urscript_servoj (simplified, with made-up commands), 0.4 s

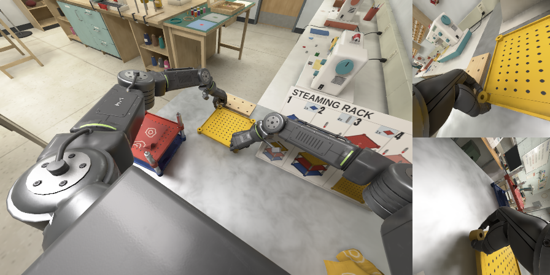R joints 76 11 -99 76 116 -53 -89, 457 103 32, 18 18 -97, -71 71 0, 11, tips 13 23 105, 13 56 105, 5 37 57, -8 35 51, -18 34 46. L joints 77 42 -97 54 120 -42 -49, 648 289 32, 0 0 -100, -70 71 0, 11, tips 12 -23 104, 13 -56 105, 5 -37 56, -8 -35 50, -18 -34 45. Torso joints 701. Base. Head 32 54. Camera 117 40 562, 49 31 -81, 53 -85 0
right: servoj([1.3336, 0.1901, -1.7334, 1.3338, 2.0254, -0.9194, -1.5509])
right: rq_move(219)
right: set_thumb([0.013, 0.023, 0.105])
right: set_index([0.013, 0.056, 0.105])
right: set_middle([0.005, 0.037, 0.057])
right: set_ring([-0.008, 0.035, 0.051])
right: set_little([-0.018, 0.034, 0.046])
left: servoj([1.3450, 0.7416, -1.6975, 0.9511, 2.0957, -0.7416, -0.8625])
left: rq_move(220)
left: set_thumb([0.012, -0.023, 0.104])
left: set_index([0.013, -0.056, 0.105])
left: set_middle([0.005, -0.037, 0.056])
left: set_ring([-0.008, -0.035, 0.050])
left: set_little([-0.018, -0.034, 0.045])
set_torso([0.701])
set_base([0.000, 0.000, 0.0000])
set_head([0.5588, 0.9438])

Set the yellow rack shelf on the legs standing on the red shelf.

right: servoj([1.3531, 0.1892, -1.7529, 1.3375, 2.0497, -0.9088, -1.5556])
right: rq_move(255)
right: set_thumb([0.013, 0.033, 0.102])
right: set_index([0.014, 0.046, 0.102])
right: set_middle([0.005, 0.038, 0.054])
right: set_ring([-0.008, 0.036, 0.048])
right: set_little([-0.018, 0.035, 0.044])
left: servoj([1.3525, 0.7442, -1.6996, 0.9582, 2.0919, -0.7453, -0.8540])
left: rq_move(255)
left: set_thumb([0.013, -0.033, 0.101])
left: set_index([0.014, -0.046, 0.102])
left: set_middle([0.006, -0.038, 0.052])
left: set_ring([-0.009, -0.036, 0.048])
left: set_little([-0.018, -0.035, 0.043])
set_base([0.000, 0.000, 0.0001])
